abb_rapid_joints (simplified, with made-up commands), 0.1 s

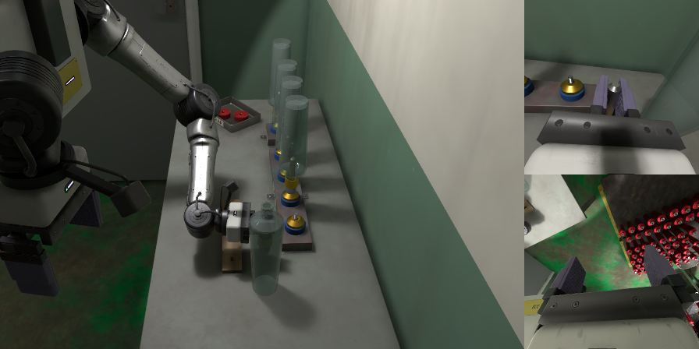R joints 5 106 9 114 111 -96 26, 363 -478 540, 0 0 -100, 0 -100 0, 94. L joints 43 19 -101 83 -47 -87 -64, 523 72 117, 99 11 0, 11 -99 -1, 15. Torso joints 416. Base. Camera 627 -823 915, -11 80 -59, 99 15 2
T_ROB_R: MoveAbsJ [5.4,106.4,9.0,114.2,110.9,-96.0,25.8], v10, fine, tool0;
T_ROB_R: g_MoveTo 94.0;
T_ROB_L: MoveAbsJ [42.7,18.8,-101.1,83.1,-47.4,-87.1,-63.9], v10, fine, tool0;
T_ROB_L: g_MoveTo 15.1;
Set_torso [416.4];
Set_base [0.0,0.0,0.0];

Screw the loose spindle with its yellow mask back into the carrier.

T_ROB_L: MoveAbsJ [45.2,22.8,-98.7,88.6,-44.7,-89.3,-66.6], v300, fine, tool0;
T_ROB_L: g_MoveTo 0.5;
Set_base [0.0,-0.1,0.0];
